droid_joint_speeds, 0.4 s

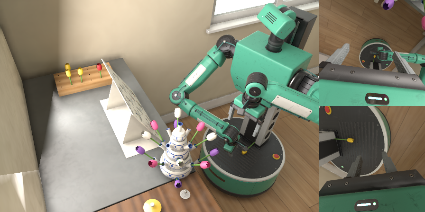R joints 49 13 -95 106 67 -83 -6, 280 61 511, -34 5 -94, 93 18 -33, 50. L joints 116 40 -89 100 -67 103 -117, 540 180 1019, 1 -1 -100, 0 -100 1, 110. Torso joints 433. Base. Camera 1333 520 1862, -50 -53 -69, -74 68 2

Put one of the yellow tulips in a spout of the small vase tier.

[-0.19, -0.04, 0.05, -0.24, 0.09, -0.01, 0.44, 0.55, 0.00, 0.00, 0.00, 0.00, 0.00, 0.00, 0.00, 0.00, 0.000, 0.000, 0.000, 0.000]
